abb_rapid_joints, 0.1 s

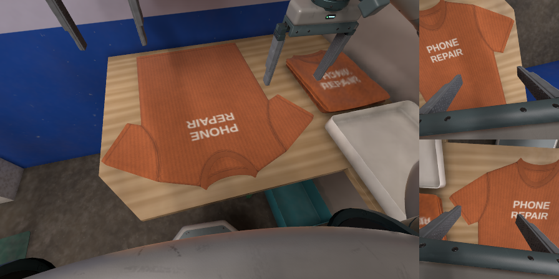R joints 85 52 -58 123 -77 115 -107, 481 -279 1023, 0 0 -100, 0 100 0, 128. L joints 105 33 -77 100 106 -108 71, 571 153 1101, 0 0 -100, 0 100 0, 128. Torso joints 628. Base. Head -8 58. Camera 124 -10 1338, 53 -7 -85, -14 -99 0
T_ROB_R: MoveAbsJ [84.8,51.5,-57.8,122.7,-77.0,115.1,-106.9], vmax, fine, tool0;
T_ROB_R: g_MoveTo 128.0;
T_ROB_L: MoveAbsJ [104.7,32.5,-76.6,99.6,106.4,-108.4,71.2], vmax, fine, tool0;
T_ROB_L: g_MoveTo 128.0;
Set_torso [627.6];
Set_base [0.0,0.0,0.0];
Set_head [-8.0,57.6];

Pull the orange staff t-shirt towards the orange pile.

T_ROB_R: MoveAbsJ [84.8,51.5,-57.8,122.7,-77.0,115.2,-106.9], vmax, fine, tool0;
T_ROB_L: MoveAbsJ [104.7,32.5,-76.6,99.4,106.4,-108.4,71.1], vmax, fine, tool0;
Set_base [0.0,0.0,0.2];
